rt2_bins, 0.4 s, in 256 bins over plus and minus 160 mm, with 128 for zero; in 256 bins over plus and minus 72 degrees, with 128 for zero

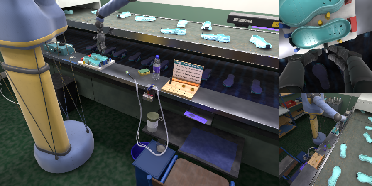R 659 -163 859, 6 3 -100, 57 82 5, 21, tips 0 -22 177, 15 21 178, -15 20 178. Base. Camera -1011 -1080 1562, 80 24 -55, 30 -96 1

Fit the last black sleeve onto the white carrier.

0 128 127 133 128 128 128 214 128 125 128 128 131 128 128 130 128 128 128 128
